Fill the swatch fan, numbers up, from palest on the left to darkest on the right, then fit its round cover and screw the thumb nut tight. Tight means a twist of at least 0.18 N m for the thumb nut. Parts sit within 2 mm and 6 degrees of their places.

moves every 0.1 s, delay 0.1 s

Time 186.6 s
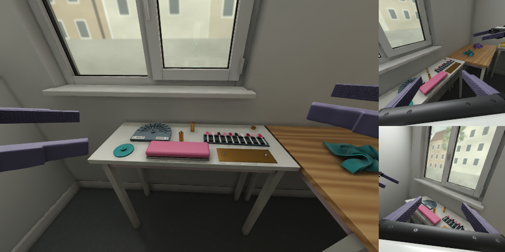C531 R557518301441510580580495560128e627578231 L451532299571532563567498426128e380582257 E506531

hold
R500497500 L500497500
R500491500e500491500 L500491500e500491500
R500483500e500483500 L500483500e501483500
R500477500e501476500 L500477500e499476500
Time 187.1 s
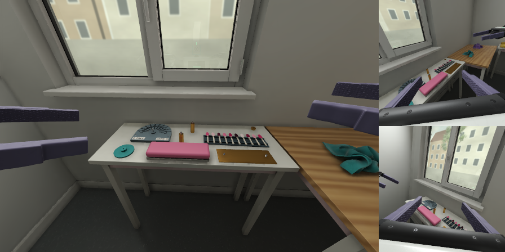C531 R557518301441510580580495560128e627579231 L451531299571532563567498426128e379582257 E506531

R500475500e503474500 L500475500e497474500
R500477500e501476500 L500477500e498476500
R500479500e500480500 L500480500e500480500
R500483500e498484500 L500483500e502484500
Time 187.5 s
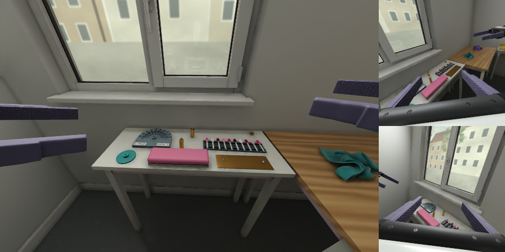C531 R557516301441510580580495560128e628577232 L451530299571533563567498426128e378580257 E506531

R500489500e495491500 L500489500e505491500
L500496500
hold
hold
